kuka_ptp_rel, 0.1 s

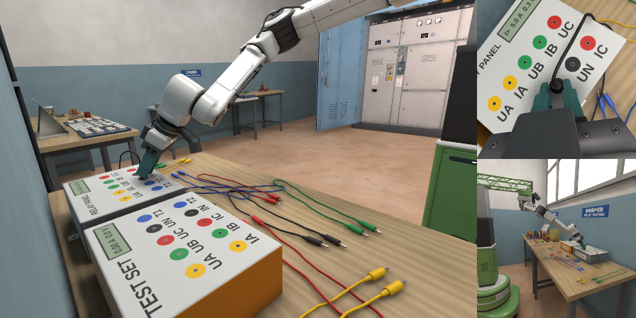R joints 75 81 -122 86 39 -45 83, 863 -420 118, 44 -36 -82, -63 -78 0, 22. Torso joints 575. Base. Camera 999 238 335, -52 -80 -31, -83 56 -6

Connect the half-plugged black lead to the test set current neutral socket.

PTP_REL {A1 1.45, A2 1.40, A3 0.60, A4 3.52, A5 0.05, A6 -1.72, A7 0.50}
